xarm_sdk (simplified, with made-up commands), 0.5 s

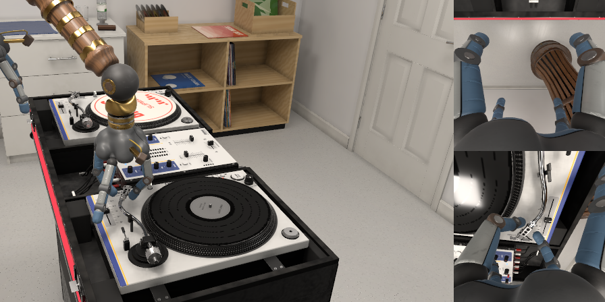R 498 -424 29, -1 0 -100, -14 99 0, 29, tips 0 -24 179, 144 0 159, 0 24 179, -144 0 160. L 495 -45 197, 0 0 -100, 0 -100 0, 195, tips 0 110 179, 110 0 179, 0 -110 179, -110 0 179. Camera -405 -970 690, 85 27 -46, 34 -94 8
right.set_servo_cartesian([497.6, -423.5, 28.9, -179.9, -0.3, -171.7])
right.set_gripper_position(128)
right.move_thumb(0.0, -24.5, 178.9)
right.move_index(144.0, 0.0, 159.3)
right.move_middle(0.0, 24.5, 178.6)
right.move_ring(-143.6, 0.0, 159.8)
left.set_servo_cartesian([495.4, -45.0, 197.3, -179.9, 0.1, 0.0])
left.set_gripper_position(850)
left.move_thumb(0.0, 109.8, 178.8)
left.move_index(109.9, 0.0, 178.8)
left.move_middle(0.0, -109.8, 178.8)
left.move_ring(-109.8, 0.0, 178.8)

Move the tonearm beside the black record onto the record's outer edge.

right.set_servo_cartesian([497.5, -423.9, 29.1, -179.9, -0.4, -171.7])
right.set_gripper_position(82)
right.move_thumb(0.0, -18.3, 178.9)
right.move_index(146.0, 0.0, 157.7)
right.move_middle(0.0, 18.3, 179.1)
right.move_ring(-145.8, 0.0, 157.4)
left.set_servo_cartesian([495.6, -44.9, 197.3, -179.9, 0.1, 0.0])
